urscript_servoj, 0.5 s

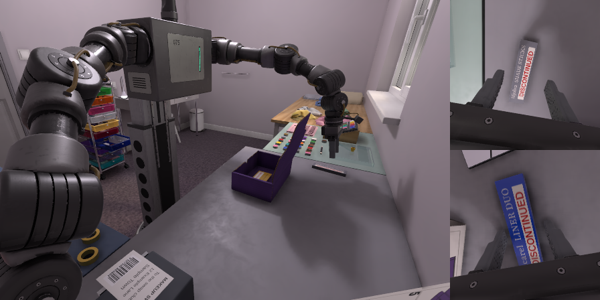R joints 73 53 -114 32 -50 14 -11, 509 -743 778, 11 -21 -97, -99 -4 -10, 57. L joints 88 8 -122 43 -55 15 -51, 719 206 849, 20 -2 -98, -9 -100 0, 62. Torso joints 746. Base. Camera 733 -733 1197, -46 80 -39, 86 50 2
servoj([1.2723, 0.9334, -1.9909, 0.5616, -0.8692, 0.2449, -0.1859]) # right
rq_move(123) # right
servoj([1.5395, 0.1372, -2.1327, 0.7570, -0.9657, 0.2555, -0.8988]) # left
rq_move(111) # left
set_torso([0.746])
set_base([0.000, 0.000, 0.0000])

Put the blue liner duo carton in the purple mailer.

servoj([1.3030, 0.9474, -1.9931, 0.5858, -0.8952, 0.2333, -0.1967]) # right
rq_move(183) # right
set_base([0.000, 0.000, -0.0005])
